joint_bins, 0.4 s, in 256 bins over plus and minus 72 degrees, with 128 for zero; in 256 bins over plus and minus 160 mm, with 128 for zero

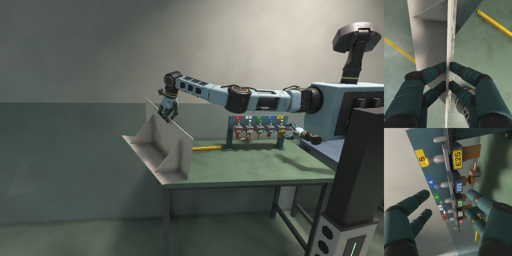R joints 33 50 -80 102 -61 -50 -51, 556 -164 222, 98 19 -7, -10 15 -98, 58, tips 19 -37 131, 19 37 131, -19 37 131, -19 -37 131. L joints 81 94 -67 53 -89 82 -102, 369 753 408, 36 10 -93, 47 -88 8, 0, tips 19 8 130, 19 -5 130, -19 -6 130, -19 7 130. Torso joints 917. Base. Camera -654 902 697, 92 -26 -31, -26 -97 3

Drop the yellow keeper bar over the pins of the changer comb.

132 124 133 155 169 121 108 131 128 128 128 128 128 128 128 128 128 128 128 128 128 128 128 128 128 128 128 0 128 128 128 128 128 128 128 128 128 128 128 128 128 128 128 128
